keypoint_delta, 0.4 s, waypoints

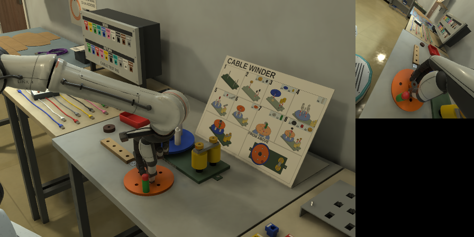R -100 670 988, 0 100 0, -38 0 93, 22, tips 21 47 178, 33 89 178, 9 91 178, -14 57 93, -30 55 85. Base. Camera 700, -1 45 89, 100 2 0

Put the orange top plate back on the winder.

R501488500492500519505500485t503526490i498487496m499487495r500500494l501502494 B500500500
